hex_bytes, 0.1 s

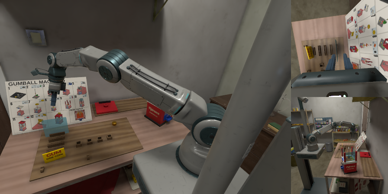R -449 403 654, -23 97 -11, -41 0 91, 24. Base. Camera 615, 4 45 89, 100 -9 0

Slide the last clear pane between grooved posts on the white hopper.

7FB8008777F8808813C75800800800
